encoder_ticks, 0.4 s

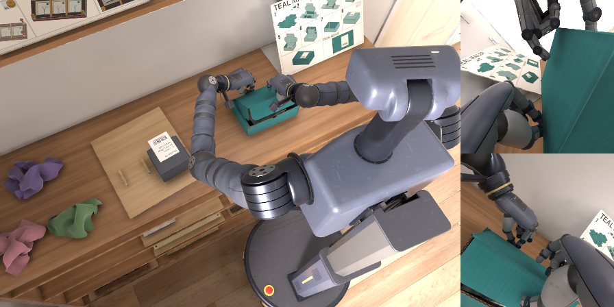R joints 48 24 -73 121 7 -94 73, 483 -16 138, 21 2 -98, 97 7 21, 37, tips 15 10 124, 15 81 125, 7 43 74, -10 40 66, -21 40 59. L joints 41 19 -39 67 -88 63 110, 587 28 66, 6 -40 -91, -14 90 -40, 0, tips 14 -39 123, 18 -50 125, 6 -44 69, -10 -41 61, -22 -40 56. Torso joints 774. Base. Camera -151 394 1171, 41 -15 -90, -37 -93 -1
2598,2322,1212,3422,2125,979,2878,37,15,10,124,15,81,125,7,43,74,-10,40,66,-21,40,59,2510,2264,1609,2809,1047,2762,3298,0,14,-39,123,18,-50,125,6,-44,69,-10,-41,61,-22,-40,56,774,0,0,2048

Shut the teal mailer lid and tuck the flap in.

2587,2332,1176,3418,2060,1008,2904,22,15,16,124,15,82,125,7,43,74,-10,40,66,-21,39,59,2506,2266,1609,2815,1047,2761,3301,0,17,-65,113,22,-29,114,6,-44,66,-10,-41,59,-21,-41,54,775,0,0,2048
